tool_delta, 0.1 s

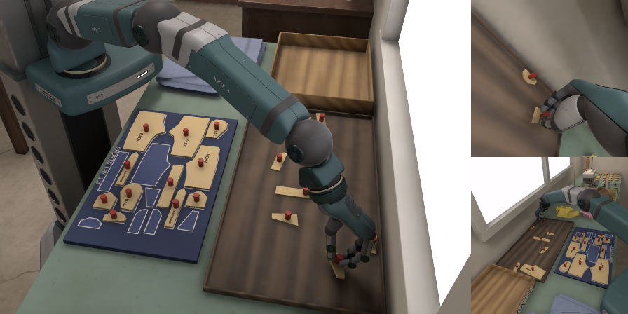R 188 697 497, -19 97 -17, 92 11 -38, 7, tips 15 35 125, 25 57 126, 7 57 125. Base. Camera 738, 0 67 74, 100 0 0

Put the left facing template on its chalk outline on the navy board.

R495486474500500500493t500502499i499498499m500500500 B500500500
